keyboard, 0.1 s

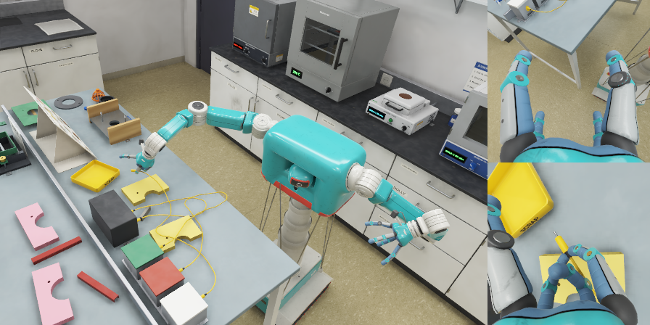R -397 1143 1350, -46 88 14, 85 48 -21, 67, tips 0 -98 105, 8 0 123, 0 -17 79, -7 0 123. L 566 1026 893, -78 62 3, -29 -40 87, 126, tips 0 73 123, 73 0 123, 0 -73 123, -73 0 123. Base. Camera 1214, 5 61 79, 100 -8 0

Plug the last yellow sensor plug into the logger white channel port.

R> r2 s6 q3 j1
